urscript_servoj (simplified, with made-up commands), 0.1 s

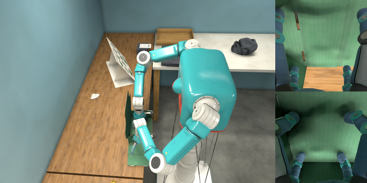R joints 76 18 -112 85 80 -50 40, 368 -69 836, -3 -1 -100, 68 73 -2, 90, tips 0 -51 123, 52 0 123, 0 52 123, -52 0 123. L joints 35 31 -62 102 45 -89 24, 347 140 858, 0 0 -100, -73 69 0, 126, tips 0 73 123, 74 0 123, 0 -74 123, -73 0 123. Torso joints 595. Base. Camera 249 984 2102, 9 -74 -67, -100 -8 -4
right: servoj([1.3326, 0.3196, -1.9581, 1.4749, 1.3996, -0.8746, 0.6961])
right: rq_move(73)
right: set_thumb([0.000, -0.051, 0.123])
right: set_index([0.052, 0.000, 0.123])
right: set_middle([0.000, 0.052, 0.123])
right: set_ring([-0.052, 0.000, 0.123])
left: servoj([0.6103, 0.5325, -1.0791, 1.7786, 0.7790, -1.5609, 0.4246])
left: rq_move(0)
left: set_thumb([0.000, 0.073, 0.123])
left: set_index([0.074, 0.000, 0.123])
left: set_middle([0.000, -0.074, 0.123])
left: set_ring([-0.073, 0.000, 0.123])
set_torso([0.595])
set_base([0.000, 0.000, 0.0000])

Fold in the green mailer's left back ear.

right: servoj([1.3118, 0.2948, -1.9594, 1.4190, 1.4518, -0.8987, 0.6374])
right: rq_move(66)
right: set_index([0.053, 0.000, 0.123])
right: set_middle([0.000, 0.056, 0.125])
right: set_ring([-0.050, 0.000, 0.123])
left: servoj([0.5953, 0.6093, -1.0514, 1.8237, 0.8110, -1.5540, 0.3904])
left: set_thumb([0.000, 0.072, 0.123])
left: set_index([0.075, 0.000, 0.122])
set_base([0.000, 0.000, -0.0003])
